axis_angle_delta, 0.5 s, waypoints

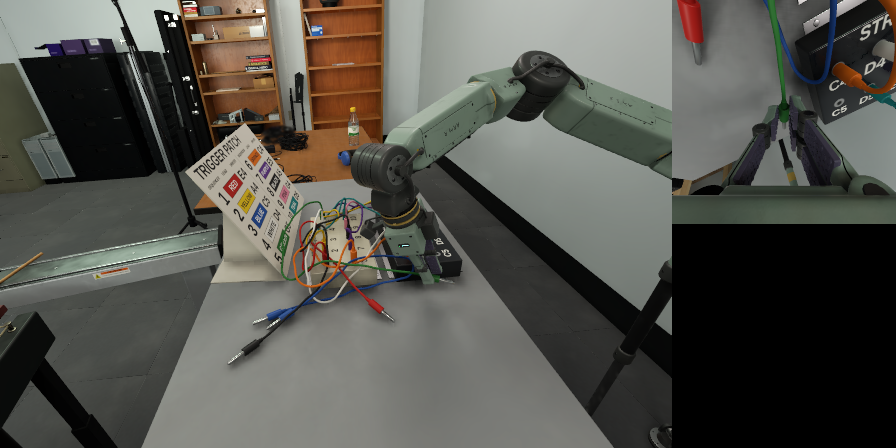R 719 147 65, -35 -21 -91, -10 -96 26, 13. Base. Camera 761 645 447, 22 -84 -49, -97 -22 -6

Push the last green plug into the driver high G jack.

position: -7.3 -3.0 3.5; rotation: 0.13 0.97 -0.21 0.7; gripper: 0.0
base: 0.0 0.0 0.0
